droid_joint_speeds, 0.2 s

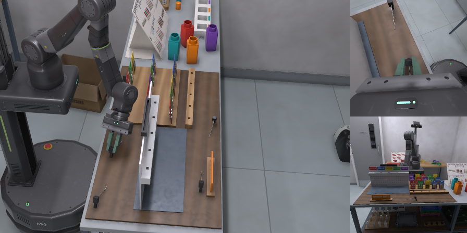R joints 28 53 110 -77 38 151, 396 -344 61, -19 -57 -80, -95 31 0, 17. Torso joints 502. Base. Camera 651 -1558 1375, -1 73 -68, 100 5 4

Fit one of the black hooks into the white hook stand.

[-0.31, -0.36, 0.08, 0.58, 0.18, -0.37, 0.92, 0.000, 0.000, 0.000, 0.00]
